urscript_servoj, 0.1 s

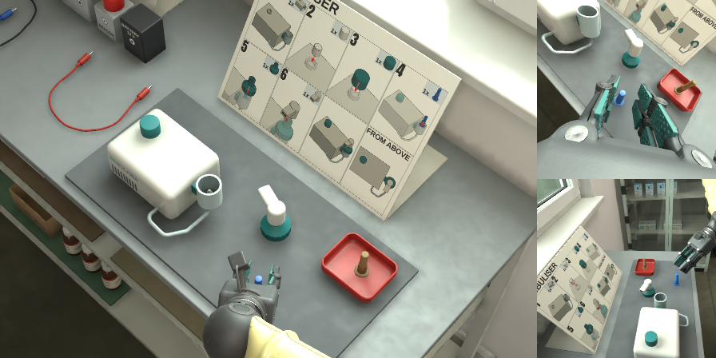R joints 117 46 64 141 48 58 85, 613 -35 102, 65 34 -68, 46 -89 0, 33. Torso joints 428. Camera 82 -449 1366, 45 34 -82, 61 -79 1
servoj([2.0488, 0.7972, 1.1234, 2.4534, 0.8375, 1.0065, 1.4767])
rq_move(180)
set_torso([0.428])

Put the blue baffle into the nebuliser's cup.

servoj([2.0185, 0.7631, 1.1203, 2.4193, 0.8074, 1.0017, 1.4916])
rq_move(194)
